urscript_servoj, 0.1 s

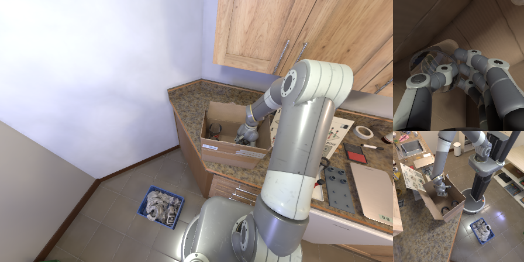R joints -2 40 4 110 -22 39 -48, 553 28 1049, -5 -7 -100, 60 80 -9, 0, tips 0 -10 175, 30 1 175, 0 10 179, -30 3 174. Torso joints 989. Base. Camera 11 178 1849, 57 17 -81, 29 -96 0
servoj([-0.0383, 0.7019, 0.0695, 1.9191, -0.3820, 0.6886, -0.8368])
rq_move(255)
set_thumb([0.000, -0.010, 0.175])
set_index([0.030, 0.001, 0.175])
set_middle([0.000, 0.010, 0.179])
set_ring([-0.030, 0.003, 0.174])
set_torso([0.989])
set_base([0.000, 0.000, 0.0000])

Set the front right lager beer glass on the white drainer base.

servoj([-0.0354, 0.6712, 0.0737, 1.9257, -0.3854, 0.7167, -0.8491])
set_thumb([0.000, 0.005, 0.167])
set_index([0.030, -0.003, 0.173])
set_middle([0.000, -0.004, 0.173])
set_ring([-0.030, 0.002, 0.174])
set_base([0.000, 0.000, -0.0003])
